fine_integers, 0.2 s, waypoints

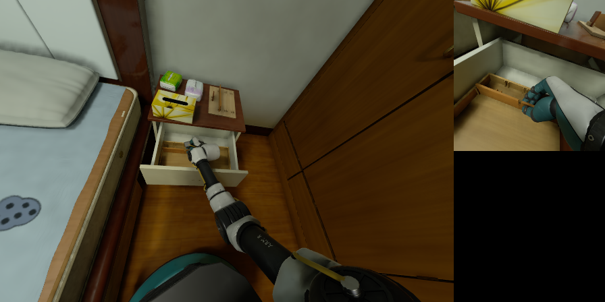R 716 -270 37, 20 35 -92, 90 -45 2, 1, tips 17 38 125, 24 54 126, 6 54 125, -10 43 56, -22 42 51. Base. Head -33 31. Camera 300 -52 766, 37 -47 -80, -48 -84 27
71573,-26988,3718,-24572,-15305,-5330,89,1658,3813,12471,2403,5378,12554,603,5426,12523,-1001,4284,5600,-2175,4155,5069,0,0,0,-5831,5459

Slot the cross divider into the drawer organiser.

71585,-26914,3678,-24576,-15308,-5319,0,1643,3712,12471,2402,5481,12559,605,5528,12526,-1033,4224,5629,-2120,4117,5154,7,-3,3,-5824,5457
